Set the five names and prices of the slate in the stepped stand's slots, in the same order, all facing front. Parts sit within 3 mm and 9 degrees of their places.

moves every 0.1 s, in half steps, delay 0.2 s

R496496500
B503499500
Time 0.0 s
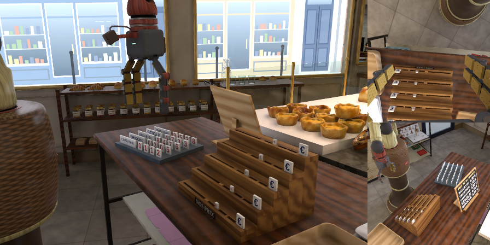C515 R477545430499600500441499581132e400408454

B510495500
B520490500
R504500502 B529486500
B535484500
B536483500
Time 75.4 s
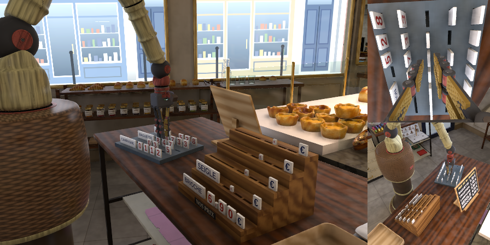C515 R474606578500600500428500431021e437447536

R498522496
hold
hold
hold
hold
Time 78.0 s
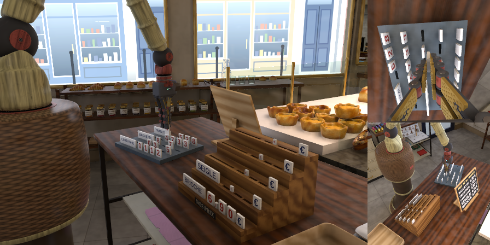C515 R479591565500600501426501432005e435435525

R541482391498506500500
R541482391498506500500
R542484389498506500500
R544484389498506500500
R544484389498508500500
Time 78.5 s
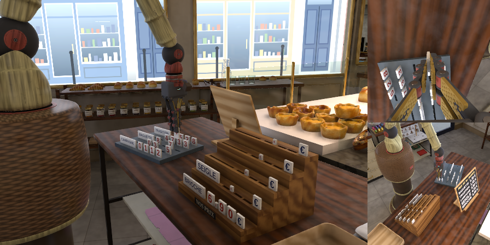C515 R490587538500600501423501436005e440430509

R543484391498508500500
R543482391498508498500
R543482391498506498500
R543482391498506498500
R543486391496508500500
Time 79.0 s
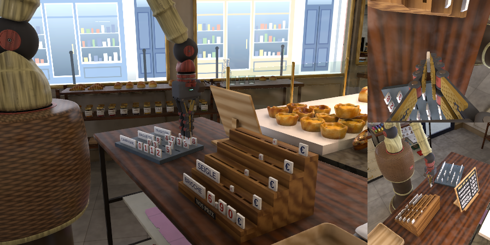C515 R502583508500600501419501442005e445427491

R543492391496508500500
R543496391498508500500
R543498391498506500500
R539500391498506500500
R541498391498506498500
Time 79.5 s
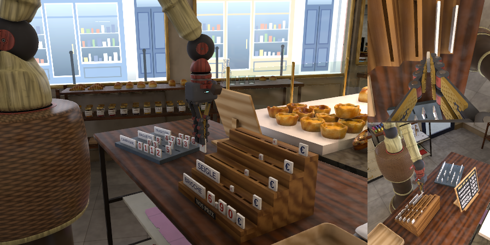C515 R513582481499600501415500447005e450428476

R541500393498506498500
R541502395
R534518413498504500500
R523538438
R513550467
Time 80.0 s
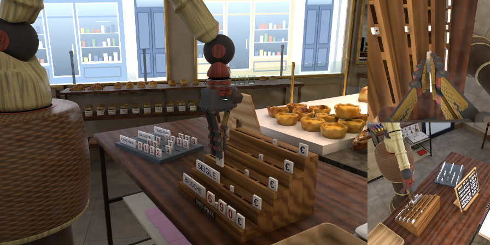C515 R524583455500600501413500451005e456434462

R503544488
R500526500
R496510502498500498500
hold
hold
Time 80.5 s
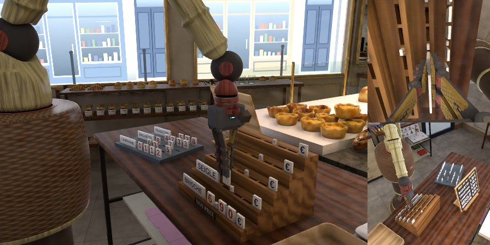C515 R526593450500600500413500451005e461441460

hold
hold
hold
R496496502
R496496504
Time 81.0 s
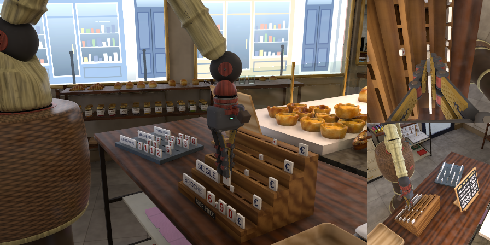C515 R526593450500600500413500451005e461441460

hold
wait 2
R496498500
R496502500
R496506502
R498506502
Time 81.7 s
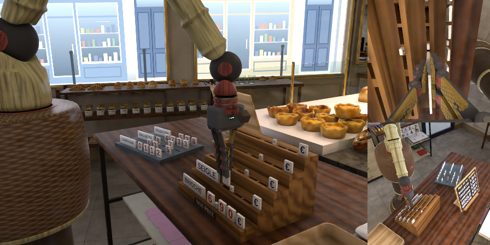C515 R526593451500600500413500451005e461440460

R498506502
R498506500
R496506500
R496506500
R496506500
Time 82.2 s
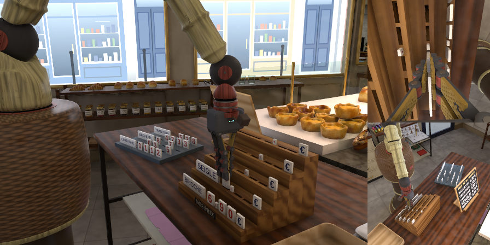C515 R526596451500600500413500451005e462442460

R498506500
R498506500
R498506502
R496504502
hold
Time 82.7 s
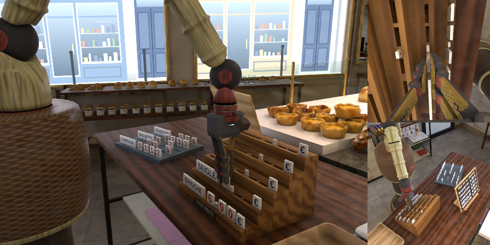C515 R526598451500600500413500451005e464444460

R496498500
hold
hold
R498496500500500500515
hold
hold
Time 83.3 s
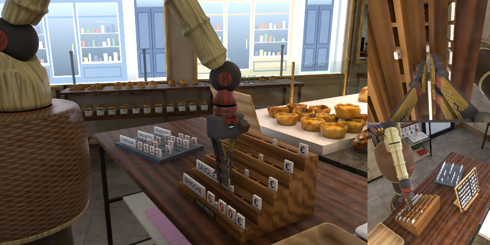C515 R525599451500600500413500451005e464445460

hold
hold
hold
hold
hold
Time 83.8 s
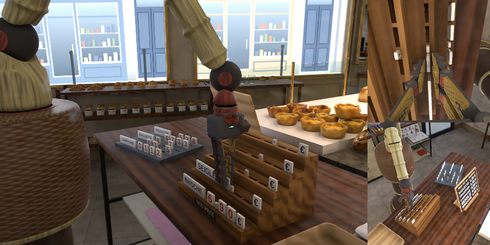C515 R526599451500600500413500451021e464445460

R498490500
R496476500
R496454504
R491434509
R482438529
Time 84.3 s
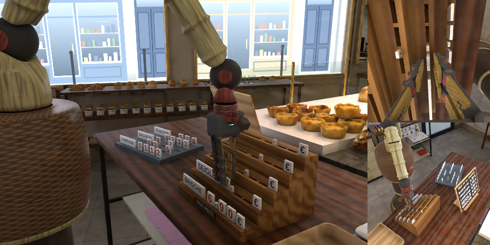C515 R525597451500600500413500451021e463443460

R465460555500498500500
R451486580500494500500
R444496596500492500500
R441500603500492500500
R439500605502492500500
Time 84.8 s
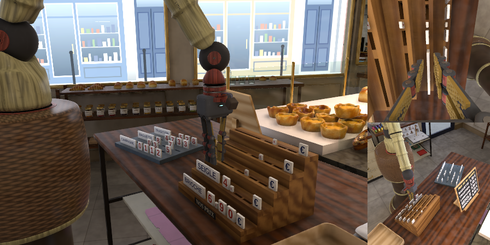C515 R518587463501600500414500449021e456434466

R437502603502492502500
R439500601502492500500
R439504603502490500500
R437512603502490500500
R439518603502490502500
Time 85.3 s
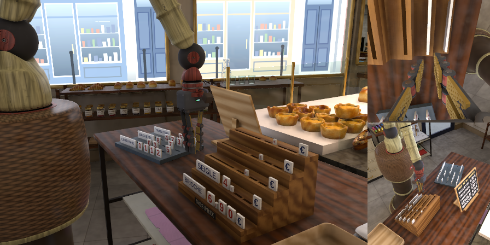C515 R502588492501600500418500442021e448429483

R439522601502490502500
R439524601502492500500
R439526601502492500500
R439524601502492500500
R441524601502492500500
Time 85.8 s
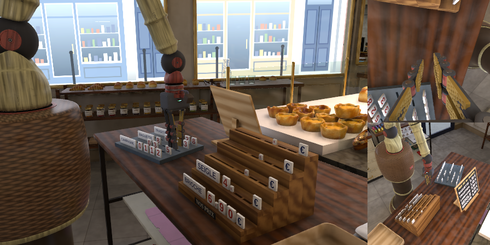C515 R487594517500600499423500436021e443431499

R442526597502492500500
R446526592502494500500
R456524575504494502500
R470520552
R486514527
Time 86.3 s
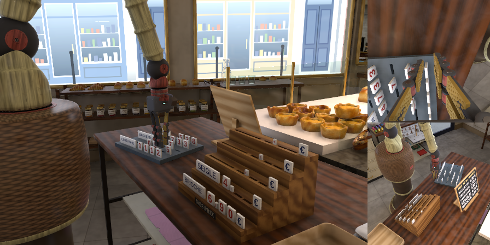C515 R474600539501600499427500432021e439434513

R495506508502500500500
hold
hold
hold
hold
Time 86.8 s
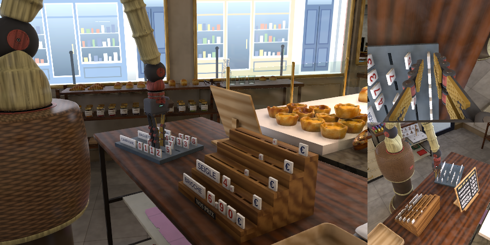C515 R471603544500600500428500431021e438437518

hold
R503498494
hold
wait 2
R498508498
R496522500
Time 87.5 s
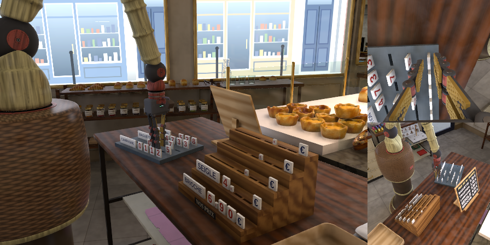C515 R472603544500600500428500431021e439437518

R496534498
R498534498
R500520498
hold
hold
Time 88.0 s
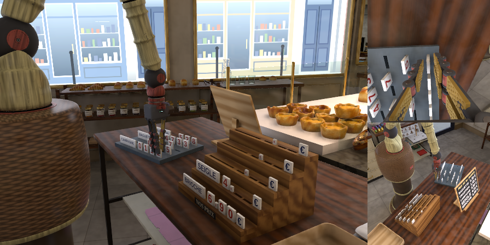C515 R471610544500600500428500431021e442443521

hold
hold
R500498498500500500479
hold
hold
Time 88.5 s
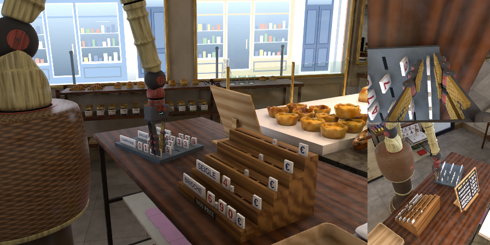C515 R471610544500600500428500431021e441443521

hold
hold
hold
hold
hold
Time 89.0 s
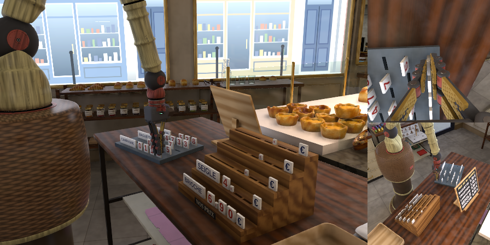C515 R471610544500600500428500431006e441443521

hold
hold
R500490496
R500476496
R500454498
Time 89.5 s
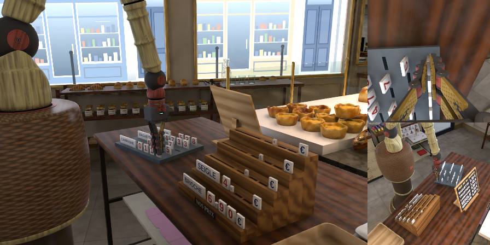C515 R471610544500600500428500431005e441443521

R498428498
R503416488
R512424473
R526444448500502502500
R544464426500504500500
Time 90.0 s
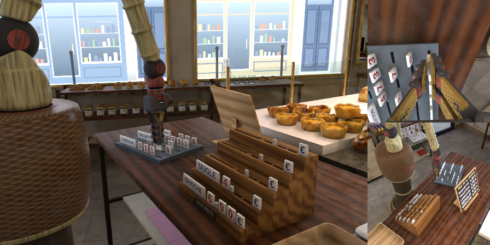C515 R471598544501600500428501431005e436433516

R552478406500506500500
R557480400498506500500
R555480398498506500500
R555480398498508500500
R555480400498508498500
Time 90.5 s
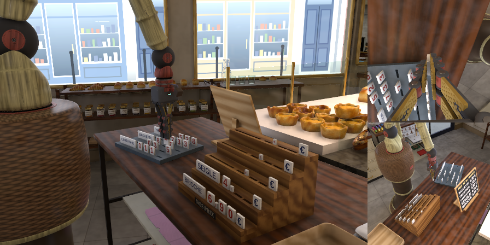C515 R483588523500600501425500434005e439426499

R557480400496508498500
R555480400496508500500
R555482400498508500500
R557484400498508498500
R557488398498508498500
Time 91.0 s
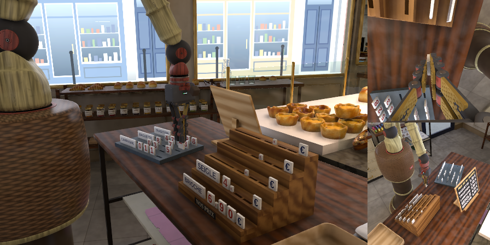C515 R497584498499600501421500439005e444425485

R555492400498508500500
R555496400498508500500
R555498400498508500500
R555498400498508498500
R554496402498508498500
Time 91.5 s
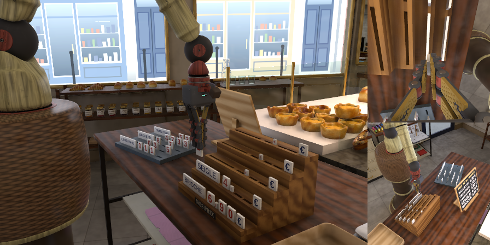C515 R511582476499600501417500444005e449428474

R554496402498506498500
R554498402498506500500
R554502402498506500500
R547516416
R531538440498502498500
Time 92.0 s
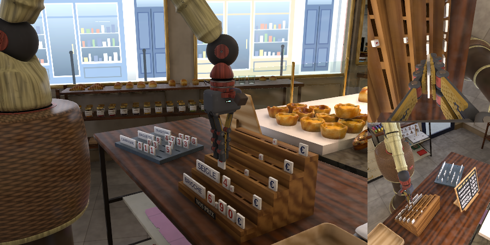C515 R527582448499600501413500450005e458436458

R515548467
R505542488
R500526500
R496510502
hold
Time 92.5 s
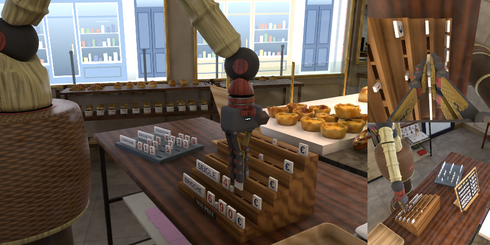C515 R533592437500600501413500451005e464445453

hold
hold
hold
hold
R496496504
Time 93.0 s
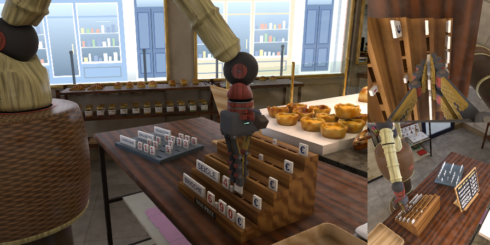C515 R533593437500600501413500451005e464445453

hold
hold
R496496502
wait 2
R498498500
R496502500
R496506500
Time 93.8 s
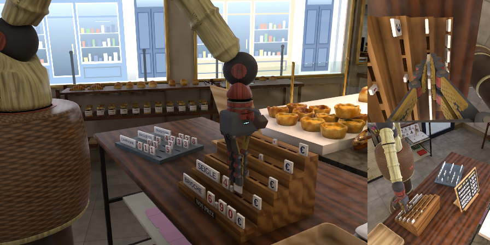C515 R533593438500600500413500451005e464445453

R496506502
R498506500
R498504500
R498506500
R498506500
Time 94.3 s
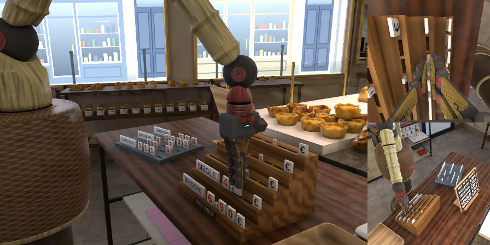C515 R533595438500600501413500451005e465446453

R498506502
R498506502
R496506502
R496506500
R496504500
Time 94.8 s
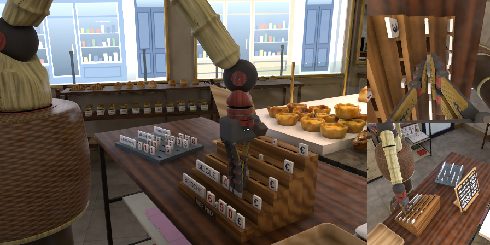C515 R533598438500600500413500451005e466448452

hold
hold
hold
R498496500498502500515
hold
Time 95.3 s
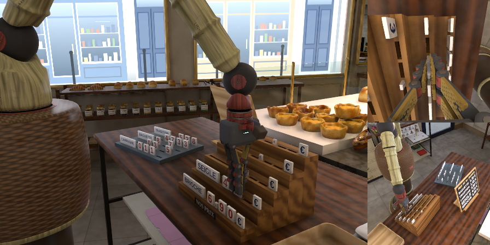C515 R533599438500600501413500451005e466449452

R498496500500500500500
hold
hold
R496496502
hold
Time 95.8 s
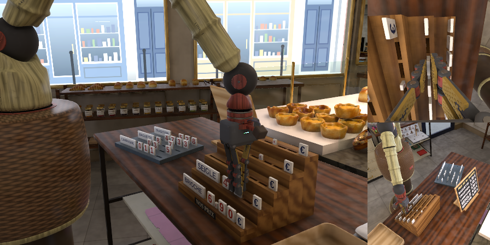C515 R533599437500600500413500452017e467449452

hold
R498494500
R498482500
R498468502
R494444505
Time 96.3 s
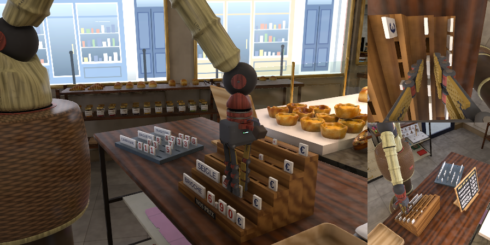C515 R533598438500600500413500452021e466448452

R489430515
R480434540500498500500
R466458571500496500500
R454480592500496500500
R451490602500494500500
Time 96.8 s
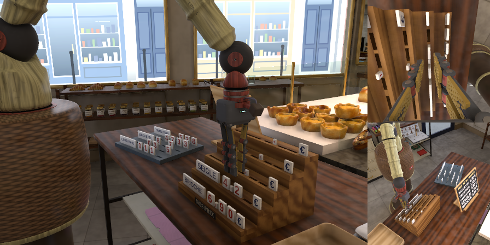C515 R529585445500600500413500450021e459437458

R451498604502494502500
R451504604502494502500
R449506604502494500500
R449508604502492500500
R449506604502492500500
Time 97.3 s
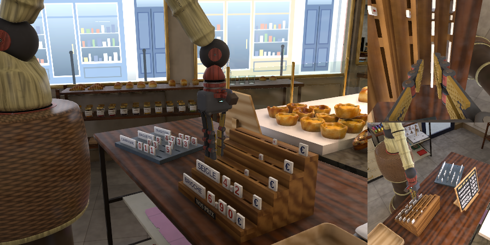C515 R517586471500600500416500446021e454432472

R451508606502492500500
R449508606502492500500
R451510604502492500500
R449514604502492500500
R451518604502492500500
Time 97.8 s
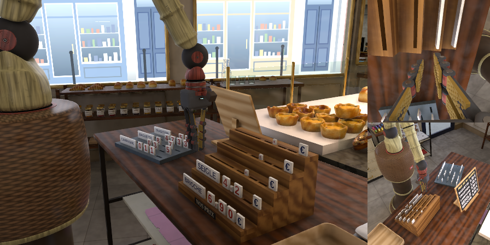C515 R505588498500600500420500440021e449430486

R451520604502492500500
R451522602502492500500
R451522602502492500500
R451522602502494500500
R453522602502494500500
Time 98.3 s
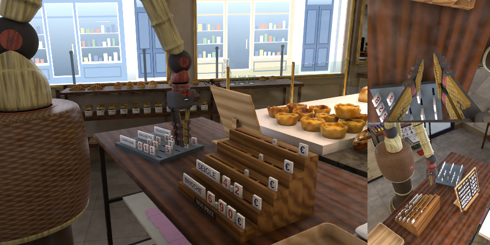C515 R494594521501600499424500436021e447432499

R453522602502494500500
R456522597502494502500
R459524585502496502500
R471522562
R483516537502498500500
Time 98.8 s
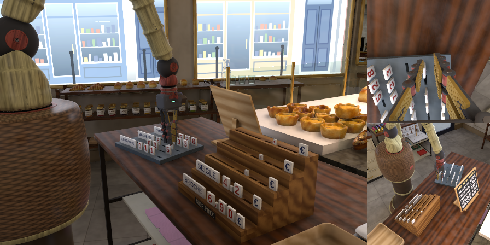C515 R482601548500600499427499432021e442438519

R495506516
hold
R500498498
R500498498502500500500
hold
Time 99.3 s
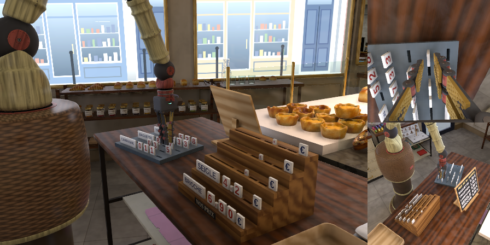C515 R479603554500600499428500431021e441441522

hold
R500510496
R501522494
R501534494
R502532498
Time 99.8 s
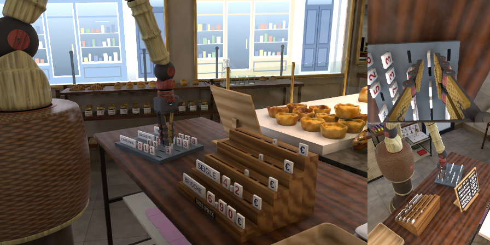C515 R479606554500600500428500431021e442443523

R500520498
R500504498
hold
hold
hold
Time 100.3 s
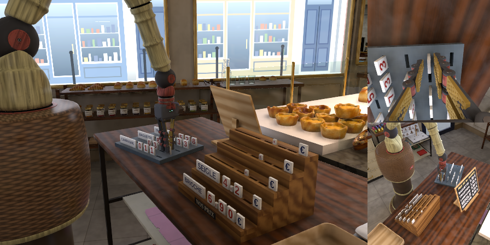C515 R480610554500600500428500431021e444446524

hold
hold
R500498496
R501498494
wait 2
R500496498
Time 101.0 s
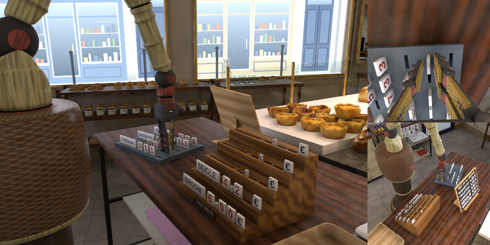C515 R480611553500600500428500431021e444446524

hold
R500496498500500500479
hold
hold
hold
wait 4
